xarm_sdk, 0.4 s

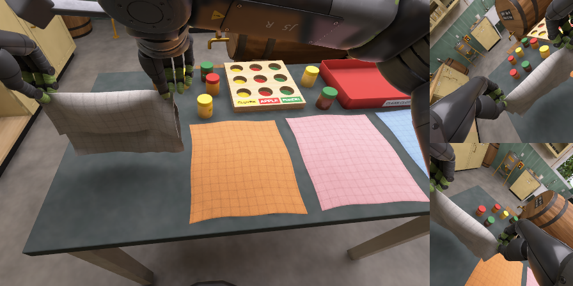R 459 71 209, 0 0 -100, 99 14 0, 0, tips 15 47 123, 21 59 126, 4 59 124, -13 55 122, -28 57 110. L 455 276 210, 0 0 -100, -99 13 0, 0, tips 17 -46 122, 21 -60 125, 4 -54 124, -12 -54 122, -27 -56 110. Base. Head -3 42. Camera 153 2 444, 63 -4 -78, -5 -100 1
right.set_servo_cartesian([459.1, 70.6, 208.8, -179.9, 0.2, 98.0])
right.set_gripper_position(0)
right.move_thumb(14.9, 47.4, 122.6)
right.move_index(21.3, 58.7, 126.0)
right.move_middle(4.3, 59.2, 123.7)
right.move_ring(-12.6, 54.9, 122.1)
right.move_little(-27.7, 57.0, 109.6)
left.set_servo_cartesian([455.0, 276.5, 210.2, 179.9, -0.1, -97.2])
left.set_gripper_position(0)
left.move_thumb(16.7, -46.0, 122.3)
left.move_index(20.7, -60.2, 124.8)
left.move_middle(3.9, -54.1, 124.3)
left.move_ring(-12.3, -54.2, 121.9)
left.move_little(-27.1, -56.3, 109.6)
base.move(0.0, 0.0, 0.0)
head.move(-3.0, 42.1)

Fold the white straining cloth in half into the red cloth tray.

right.set_servo_cartesian([459.3, 70.1, 208.8, -179.9, 0.1, 98.0])
right.move_thumb(19.3, 73.9, 107.7)
right.move_index(20.1, 38.9, 117.9)
right.move_middle(4.8, 54.8, 122.0)
right.move_little(-27.6, 57.1, 109.5)
left.set_servo_cartesian([455.2, 276.0, 210.4, 179.8, 0.0, -97.2])
left.move_thumb(19.5, -71.0, 108.4)
left.move_index(20.0, -45.3, 119.3)
left.move_middle(4.9, -48.1, 120.7)
left.move_ring(-12.3, -54.3, 121.8)
left.move_little(-27.1, -56.4, 109.6)
base.move(7.9, -74.2, 0.1)
